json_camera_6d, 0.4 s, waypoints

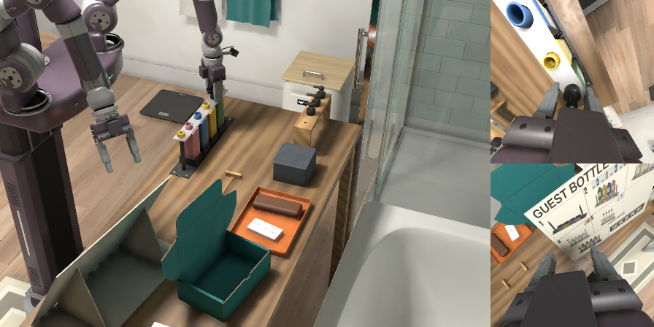R -324 -1 1749, 30 94 14, -85 33 -42, 69. L -106 -239 2263, 1 80 61, -45 -54 71, 50. Base. Camera 2145, 0 -80 -60
{"right": {"position": [-0.324, -0.001, 1.749], "rotation": [0.439, -0.009, -0.898, -0.847, 0.329, -0.417], "gripper": 0.069}, "left": {"position": [-0.106, -0.239, 2.263], "rotation": [-0.891, 0.281, -0.357, -0.454, -0.537, 0.711], "gripper": 0.050}, "base": [0.000, 0.000, 0.000]}

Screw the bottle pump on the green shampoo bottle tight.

{"right": {"position": [-0.325, -0.001, 1.749], "rotation": [0.439, -0.009, -0.898, -0.847, 0.329, -0.417], "gripper": 0.069}, "left": {"position": [-0.106, -0.244, 2.260], "rotation": [-0.860, 0.319, -0.398, -0.510, -0.514, 0.690], "gripper": 0.050}, "base": [0.000, 0.000, 0.000]}
